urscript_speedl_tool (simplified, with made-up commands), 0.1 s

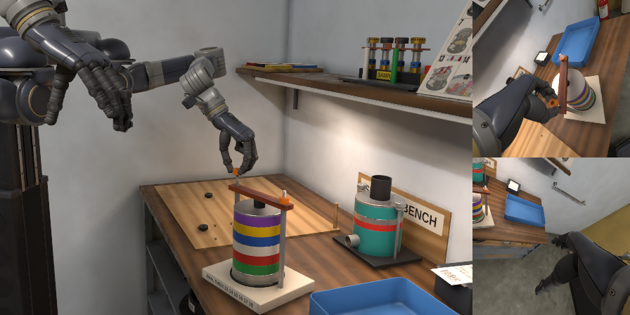R -216 115 694, 0 100 0, 98 0 -19, 96, tips 15 -12 123, 21 106 124, 4 106 125, -13 107 122, -28 104 102. L 5 305 1141, 0 100 0, -93 0 36, 14, tips 15 -33 124, 24 -61 125, 6 -63 125, -10 -43 56, -22 -42 51. Base. Camera 589, 0 24 97, 100 -2 0

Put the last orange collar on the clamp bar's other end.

right: speedl(in_tool([0.000, 0.000, 0.000, 0.00, 0.00, 0.00]), a=5)
right: rq_move(0)
right: set_thumb([0.000, 0.000, 0.000])
right: set_index([0.000, 0.000, 0.000])
right: set_middle([0.000, 0.000, 0.000])
right: set_ring([0.000, 0.000, 0.000])
right: set_little([0.000, 0.000, 0.000])
left: speedl(in_tool([-0.004, -0.003, 0.016, 0.00, 0.00, 0.00]), a=5)
left: rq_move(255)
left: set_thumb([0.000, 0.000, 0.000])
left: set_index([0.000, 0.000, 0.000])
left: set_middle([0.000, 0.000, 0.000])
left: set_ring([0.000, 0.000, 0.000])
left: set_little([0.000, 0.000, 0.000])
set_base([0.000, 0.000, 0.00])
